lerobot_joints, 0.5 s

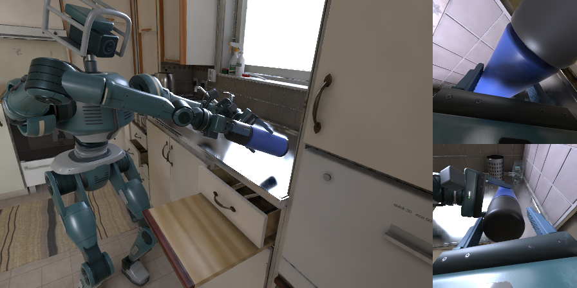R joints 113 4 -116 80 -52 3 156, 548 204 1051, 37 86 -36, 93 -30 22, 85. L joints 45 63 -37 114 -142 52 -18, 592 306 1004, 91 -12 -40, -41 -48 -78, 82. Torso joints 323. Camera 942 -421 1289, -56 74 -36, 78 62 6
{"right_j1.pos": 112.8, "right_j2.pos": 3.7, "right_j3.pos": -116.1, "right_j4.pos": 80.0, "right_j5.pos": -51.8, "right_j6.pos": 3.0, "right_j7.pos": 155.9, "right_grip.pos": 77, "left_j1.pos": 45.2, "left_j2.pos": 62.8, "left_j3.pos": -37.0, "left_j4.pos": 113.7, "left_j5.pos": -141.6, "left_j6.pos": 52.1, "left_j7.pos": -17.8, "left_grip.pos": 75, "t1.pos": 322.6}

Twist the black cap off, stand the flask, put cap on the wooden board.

{"right_j1.pos": 112.0, "right_j2.pos": 2.7, "right_j3.pos": -115.7, "right_j4.pos": 78.2, "right_j5.pos": -50.6, "right_j6.pos": 3.5, "right_j7.pos": 154.4, "right_grip.pos": 41, "left_j1.pos": 45.3, "left_j2.pos": 62.9, "left_j3.pos": -36.9, "left_j4.pos": 113.8, "left_j5.pos": -141.5, "left_j6.pos": 52.1, "left_j7.pos": -17.7, "left_grip.pos": 66, "t1.pos": 322.3}
